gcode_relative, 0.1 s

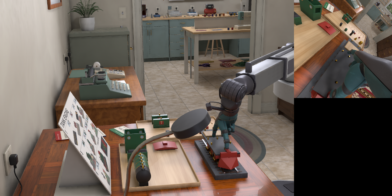R 634 408 93, 2 23 -97, -13 -97 -23, 74, tips 16 -6 123, 26 134 99, 7 32 70, -8 28 65, -17 31 57. Base. Camera 1209 1696 659, -21 -94 -26, -97 23 -3

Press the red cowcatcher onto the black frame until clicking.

G91 G1 X-0.1 Y-0.2 Z4.8 A0.0 B0.0 C0.0 S68.4
